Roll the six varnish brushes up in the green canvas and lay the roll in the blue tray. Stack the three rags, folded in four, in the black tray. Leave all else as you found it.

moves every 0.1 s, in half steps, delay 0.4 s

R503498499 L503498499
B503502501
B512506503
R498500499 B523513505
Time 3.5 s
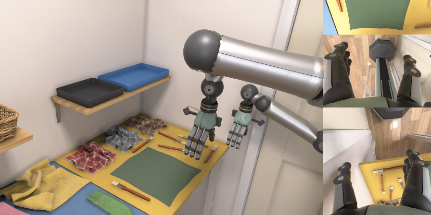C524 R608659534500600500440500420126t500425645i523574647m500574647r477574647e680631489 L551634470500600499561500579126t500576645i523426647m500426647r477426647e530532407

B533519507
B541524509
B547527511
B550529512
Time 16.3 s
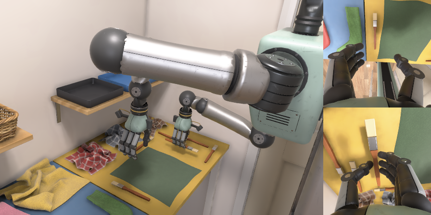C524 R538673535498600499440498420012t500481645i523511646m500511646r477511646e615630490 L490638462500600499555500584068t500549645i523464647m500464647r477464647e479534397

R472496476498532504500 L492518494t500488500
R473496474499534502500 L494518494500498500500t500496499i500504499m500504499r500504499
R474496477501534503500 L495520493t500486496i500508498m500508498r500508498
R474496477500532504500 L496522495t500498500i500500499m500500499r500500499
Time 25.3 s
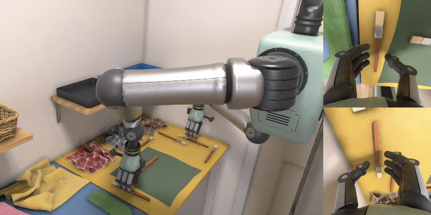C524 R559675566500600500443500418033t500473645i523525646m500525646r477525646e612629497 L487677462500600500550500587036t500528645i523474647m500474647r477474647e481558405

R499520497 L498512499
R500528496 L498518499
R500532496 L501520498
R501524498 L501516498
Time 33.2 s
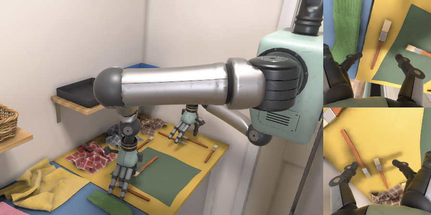C524 R549673554498600500423499436075t500447645i523602629m500540642r477603629e613630494 L484672462500600500532500595074t500553645i523397629m500461642r477400632e480557402

R507500508500496500500t500509487m500495499 L502502501500504500500t500490487m500505500
R509500509500494500500t500510490m500495500 L503502499499504502500t500490490m500505500
R510502507500494500500t500509494m500497500 L503502499499506502500t500491494m500503500
R510502510500494500500t500508498m500497500 L502502501500506500500t500493498m500503500
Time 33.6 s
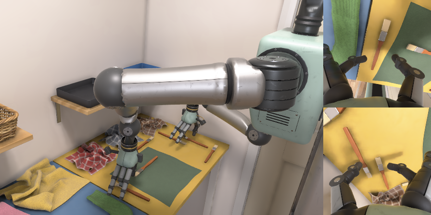C524 R550674556498600500425499434051t500458641i523602629m500527631r477603629e613629495 L484673462500600500534500594051t500542641i523397629m500473631r477400632e480557402

R510502510500494500500t500507500 L501502503502506501500t500494500
R508502511501494498500t500506500 L502502501502506501500t500494500
R508502511501494498500t500502500m500499500 L503502499500506500500t500497500i500501501m500501499
R510502510500494500500t500503499i500497503m500496498r500497503 L502502501500506500500t500497499i500504503m500504498r500500499
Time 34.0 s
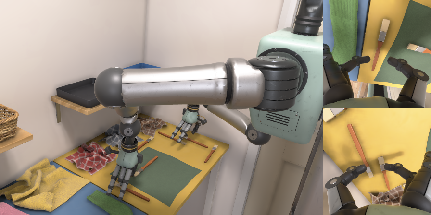C524 R551674558499600500428499431034t500470629i523602629m500521631r477603629e613629495 L484674462500600500538500593034t500530629i523397629m500479631r477400631e480557403

R510502510500494500500t500501500i500501500m500499500r500500501 L504502502500504500500t500499500i500501500m500500501r500498498
R507500508500494500500 L502502501500504500500m500500501
R507500508500496500500t500502499i500499501m500498499r500499501 L502502501500504500500t500498499i500499500m500502499r500497497
R507502508500496500500t500503500i500500499m500502500r500501499 L503500499500504500500t500497500i500498499m500499500r500496496
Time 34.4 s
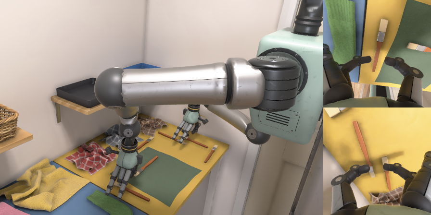C524 R553675561500600500431500427027t500475629i523602629m500520631r477603629e613629497 L484674462500600500542500591027t500525629i523397629m500480630r477400631e480557403

R507502508500496500500 L503500499500504500500r500497498
R508500506500496500500m500502501 L500500500500504500500r500498498
R506500506502496501500i500504496 L502500501500504500500r500496496
R506500506502496501500i500504496 L503500499500504500500
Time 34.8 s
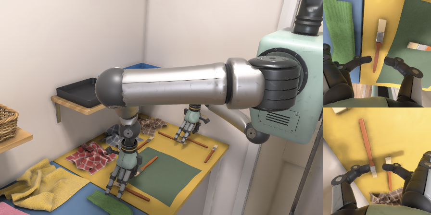C524 R555675563500600500434500425024t500476629i523601630m500518630r477601631e612629498 L484675463500600500545500589024t500524628i523398629m500482630r477402633e480558404

R506500506500496500500 L503502499
R506500506 L500502500500502500500
R504500505500498500500
R505500503500498500500 L503498499500502500500
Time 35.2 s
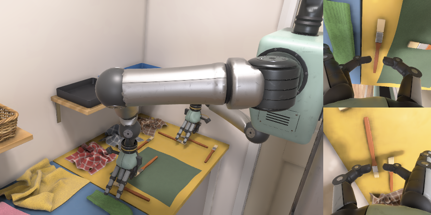C524 R556676565499600500437500423024t500478629i523599632m500520630r477601630e613629498 L484676463500600500548500588024t500522629i523397629m500480630r477399631e481558405

R504498502500498500500 L503498499
R504498502i500504496 L503500499501502503500
R504500502500498500500
L503500499500502500500
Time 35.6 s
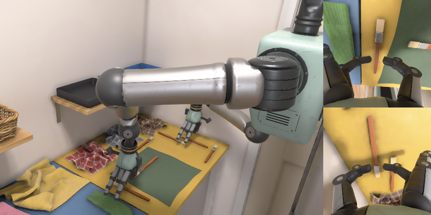C524 R556676566500600500438500421024t500479629i523599632m500520630r477601630e612629499 L484676463500600500549500587024t500522629i523397629m500480630r477398629e481558405

Ri500504496 L500498500
hold
hold
Ri500504496
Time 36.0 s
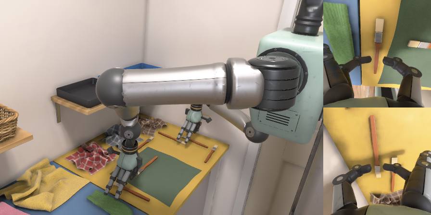C524 R557676566500600500439500421024t500479629i523599633m500520630r477601630e612629499 L484676463499600500550500587024t500522629i523397629m500480630r477398629e481558405

hold
L503500499
R504508497i500504496 L503508499
R506518497 L503518499497500501500
R508530498499500502500 L503528499494500503500
R510536498 L503534499494500503500
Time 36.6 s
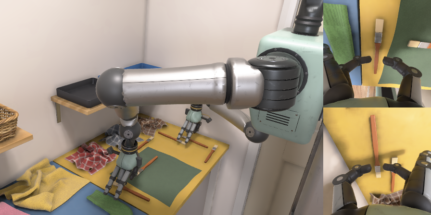C524 R557676566500600500439500420024t500479629i523598633m500520630r477601630e612629499 L484676463500600500551500586024t500522629i523397629m500480630r477398629e481558405

R507534499499500502500i500504496 L503534499
R504526497 L501524498499500502500
R501516498 L502516496
R501510498 L503510499
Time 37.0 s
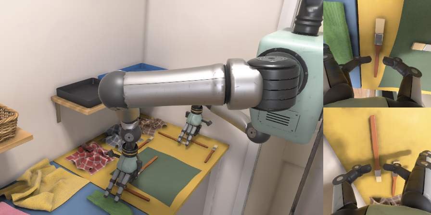C524 R558683566499600499439499420024t500479629i523598633m500520630r477601630e615630499 L484682463499600497551504586024t500522629i523397629m500480630r477398629e482562409

R503504499500500500500i500504496
R503500499i500504497 L500500500
hold
Ri500504496
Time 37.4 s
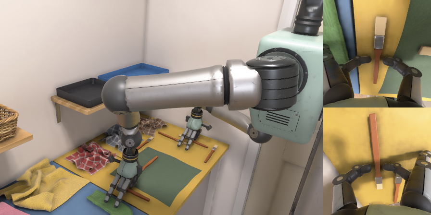C524 R558687566499600499439498420024t500479629i523598633m500520630r477601630e617630500 L484687463498600496551504586024t500522629i523397629m500480630r477398629e483565411

Rt500501500i500504496m500499500 Lt500499500m500501500
R501500498t500505500i500503497m500495500 L501500498t500495500m500505500
R501502498 L501502498
Rm500495500 Lm500505500
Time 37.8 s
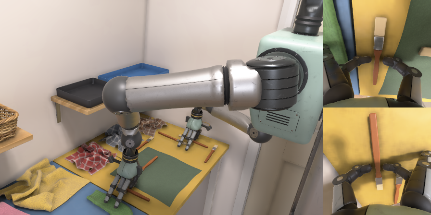C524 R558687566499600499439498420024t500479629i523599632m500520630r477601630e617630500 L484687463498600496551504586023t500521629i523397629m500480630r477398629e483565411

R501502498t500503500m500495500 Lt500497500m500505500
Rm500495500 Lm500502500
R501502498t500498500m500499500r500501499 Lt500501500i500501501m500502499r500501501
Rt500500499i500501499m500497498r500499500 Lt500499499i500504504m500504497r500504504
R503496499t500501499i500498502m500496498r500496503 L502494496i500506505r500506505
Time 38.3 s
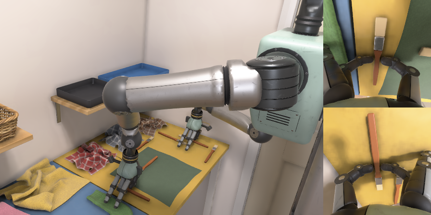C524 R558687566499600499439498420014t500483629i523599632m500514631r477601630e617630500 L484687463498600496551504586014t500517629i523397629m500486631r477398629e483565411

R503488499t500503499i500496504m500495498r500494505 L503486499t500497499i500507506m500505498r500506505
R501480498i500495504r500495504 L502480501i500506505m500505498r500506505
R501478498i500495503r500497502 L503478499i500506505r500506505
R503480499t500503499i500496503r500498501 L501480498m500505498r500507505
R501480498i500496503 L501480498r500505504
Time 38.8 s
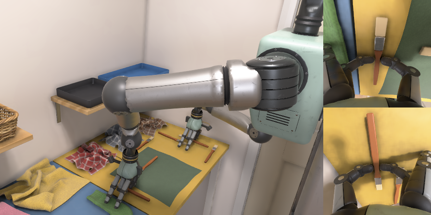C524 R558687566499600499439498420013t500482628i523597634m500513630r477596635e616630500 L484686463498600496550504586013t500517628i523402633m500487630r477403633e483564410

R501480498i500494504 L503480499i500502501r500502501
R501482498t500503499i500497502m500495498r500503498 L502482501r500502501
R500488500 L500488500
R502494501i500499500 L501494498i500503502r500503502
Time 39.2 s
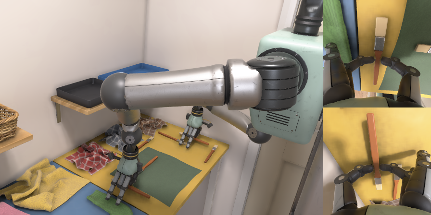C524 R558682566499600499439498420012t500483628i523592638m500513630r477588640e615630499 L484682463498600496551505586012t500517628i523408638m500487630r477409639e482562409

Li500505503r500504502
hold
R501498498i500497502
R498494495i500496502 L503494499i500502501r500503501
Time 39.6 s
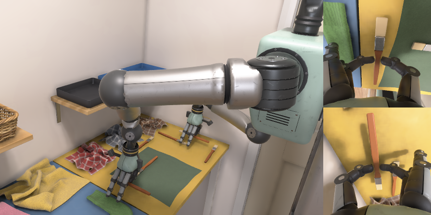C524 R558680566499600499439498420012t500483628i523589640m500513630r477588640e614629498 L484680463498600496550504586012t500517629i523409638m500487630r477411640e482560409

R494488490 L503488499
R486480479500502500500 L501480498500496500500i500502501r500502501
R477476470500508500500 L498476499500492500500
R470480462499516502500 L496478500500484500500i500503501
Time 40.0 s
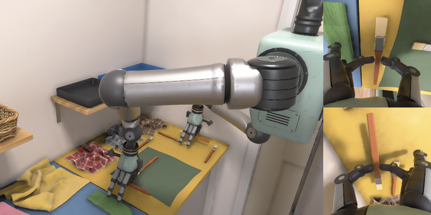C524 R558679566499600499439498420012t500483628i523585642m500513630r477589640e614629498 L484679463498600496550505586012t500517629i523414641m500487630r477416642e482560409

R465488459499524502500 L495484497500478500500
R461494454499532502500 L494490499500474500500
R460498452499534502500 L492494498500470500500
R460500452501534503500 L492494498500468500500
